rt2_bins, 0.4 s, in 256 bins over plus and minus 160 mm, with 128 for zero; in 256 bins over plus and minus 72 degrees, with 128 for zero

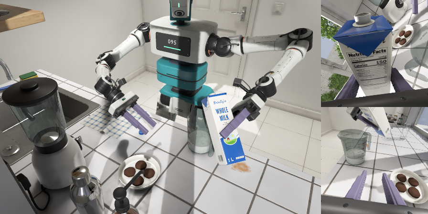R 553 142 98, -1 87 -49, 100 2 0, 45. L 548 428 190, 90 -27 -34, -43 -51 -75, 66. Camera 1109 589 693, -67 -47 -57, -56 83 -2

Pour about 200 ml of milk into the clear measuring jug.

0 128 128 128 128 128 128 165 141 126 112 100 150 125 134
